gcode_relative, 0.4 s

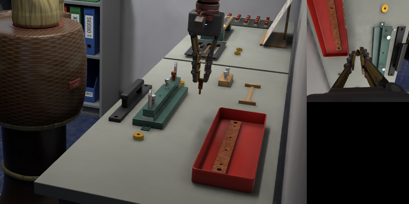R 688 -40 151, 0 0 -100, -97 -23 0, 14. Base. Camera 1203 -1258 574, -45 82 -36, 87 49 5

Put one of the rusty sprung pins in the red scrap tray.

G91 G1 X83.7 Y-4.0 Z-14.0 A0.0 B0.0 C0.0 S7.5
